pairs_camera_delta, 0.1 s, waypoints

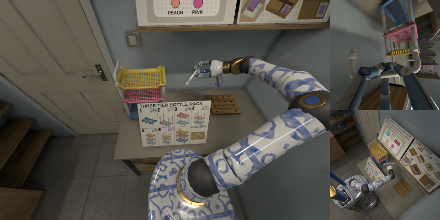R 173 -221 696, -81 -7 58, -59 15 -80, 0, tips 0 -5 147, 6 5 147, -6 5 147. Base. Camera 788, 0 -60 -80

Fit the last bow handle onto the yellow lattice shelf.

position x=-21 y=-6 z=-7 rotation rx=+1.2 ry=-4.8 rz=-2.2 thumb thumb_x=+0 thumb_y=+10 thumb_z=-5 index index_x=-11 index_y=-7 index_z=-7 middle middle_x=+11 middle_y=-7 middle_z=-7 | base forward=+0 left=+0 turn_left=+0.0
